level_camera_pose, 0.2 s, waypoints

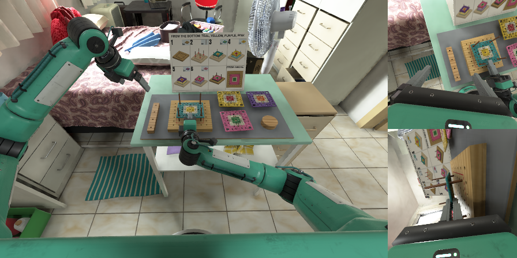R -16 496 500, -2 15 99, 0 99 -15, 5. L -224 336 511, 18 90 39, 91 -1 -41, 108. Base. Camera 557, 0 76 65, 100 0 0
R496624375498515599500599485005 L444584378518590539591499459108 B500500500

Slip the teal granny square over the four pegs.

R496626375498516599500599484000 L444584378518590539591500459108
